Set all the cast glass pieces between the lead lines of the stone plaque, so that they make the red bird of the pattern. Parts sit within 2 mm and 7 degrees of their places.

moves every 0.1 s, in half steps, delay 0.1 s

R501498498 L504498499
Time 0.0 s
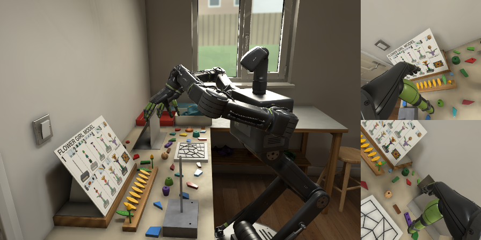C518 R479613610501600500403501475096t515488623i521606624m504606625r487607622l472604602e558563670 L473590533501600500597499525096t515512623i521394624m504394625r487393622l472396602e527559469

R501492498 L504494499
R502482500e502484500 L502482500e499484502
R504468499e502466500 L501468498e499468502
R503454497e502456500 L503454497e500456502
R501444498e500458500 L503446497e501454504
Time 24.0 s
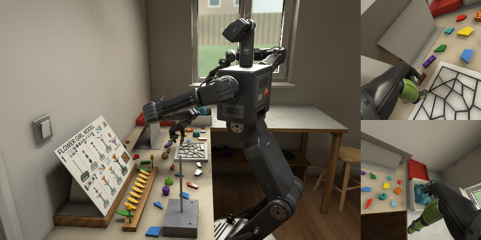C518 R554583683500600499418501557096t515488623i521606624m504606625r487607622l472604602e651534662 L490652603501600500586499449015t515474625i515432625m506457574r490460566l479461560e467585528

L438514501498446501500e512518516
L456524500501460502500e513518518
L477524500501478502500e509514511
L492518498
L499506498
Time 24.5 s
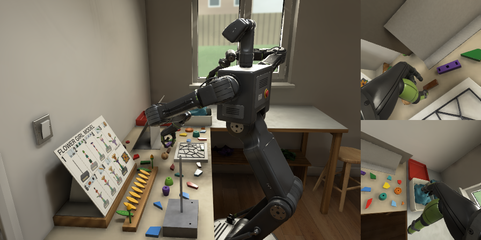C518 R554583683500600499418501557096t515488623i521606624m504606625r487607622l472604602e651534662 L477656603501600500599499483015t515475625i515432625m506457574r490460566l479461560e469589532

L501500497500500500500
L501498497
hold
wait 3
L501508502
L501520509
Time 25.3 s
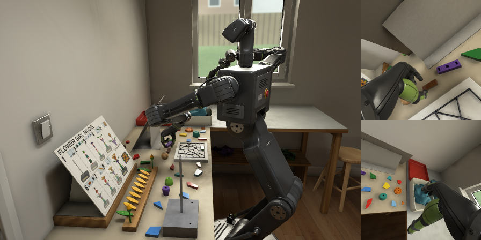C518 R554583683500600499418501557096t515488623i521606624m504606625r487607622l472604602e651534662 L477658604501600500599499484015t515475625i515432625m506457574r490460566l479461560e470589532

L501528509
L500528504501502502500
L500526500
L501522497
L501510497
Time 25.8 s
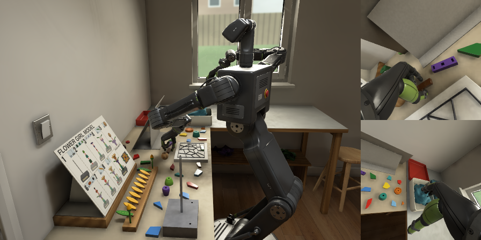C518 R554583683500600499418501557096t515488623i521606624m504606625r487607622l472604602e651534662 L477665605501600500599499483015t515475625i515432625m506457574r490460566l479461560e472593534

L501506497t501495500i500504500
hold
Lt501495500
Lt501494500i500505500
Lt501494499
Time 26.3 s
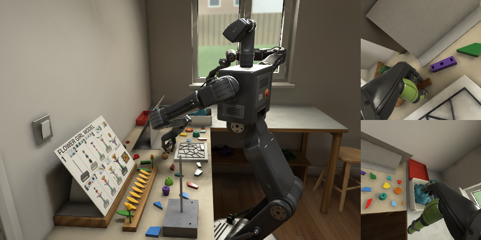C518 R554583683500600499418501557096t515488623i521606624m504606625r487607622l472604602e651534662 L478665606501600500599499483012t514473625i515435625m506457574r490460566l479461560e472594534

Lt501493499i500505500
Lt502492499i501505500
Lt501499500i500501500
Lt501495499i501504499m500500499r500500499l500500499
Lt501494498i501505498m500500497r500500497l501500497
Lt501493498i501506498
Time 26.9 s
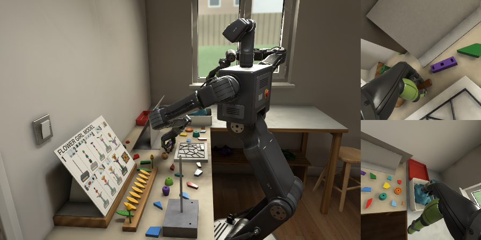C518 R554583683500600499418501557096t515488623i521606624m504606625r487607622l472604602e651534662 L477665606500600501599500483007t514470625i516440626m507457573r490460565l479461559e472594534

Lm500500497r500500497l501500497
Lm500500497r500500497
hold
Lm500500497r500499498l500499498
L501504495
L501494495
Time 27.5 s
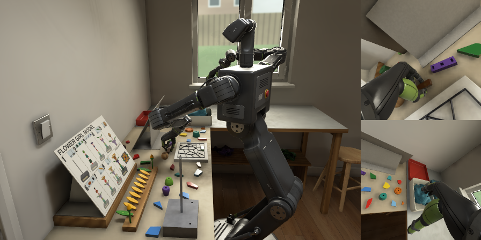C518 R554583683500600499418501557096t515488623i521606624m504606625r487607622l472604602e651534662 L477665606500600501599500483006t514469624i516440625m507456568r490460560l479460555e472594534

L501482495
L503458498500506500500e487476498
L509444499500518500500e481464495
L517450502500536500500r500499499e480464486
L527466503500550500500e481468479
